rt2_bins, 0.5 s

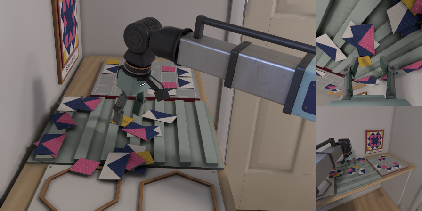R 751 108 57, 23 0 -97, 1 100 0, 58. Base. Camera 141 730 510, 57 -70 -44, -76 -65 4

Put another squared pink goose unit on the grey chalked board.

0 129 125 124 127 126 131 100 128 128 128
